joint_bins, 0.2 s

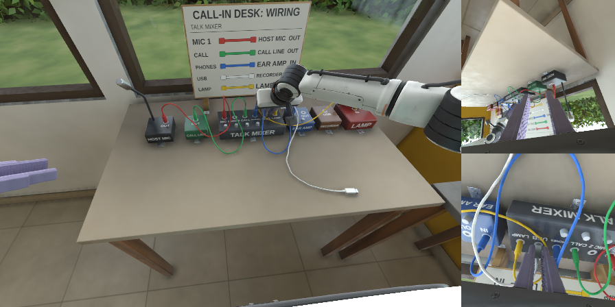R joints 82 30 -96 71 57 -53 54, 714 -204 77, 60 -1 -80, 0 100 -1, 12. L joints -47 63 53 121 108 -56 -40, 418 357 195, 61 -55 -57, 67 74 0, 32. Torso joints 340. Base. Head -6 50. Camera 145 -8 525, 64 -7 -77, -10 -99 0

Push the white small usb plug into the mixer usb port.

128 126 128 125 129 128 126 1 128 128 128 128 128 128 128 64 128 128 128 128 128 128
